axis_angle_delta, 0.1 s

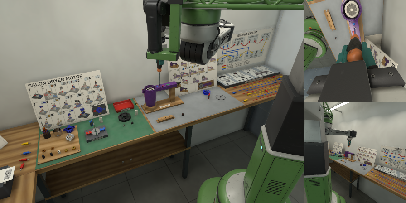R 573 -337 331, 0 -1 -100, 64 -77 0, 33. Base. Camera 268 768 793, 26 -79 -55, -96 -29 -3

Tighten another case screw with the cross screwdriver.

position: -0.1 0.3 -0.2; rotation: 0.00 -0.02 -1.00 30.5; gripper: 2.4
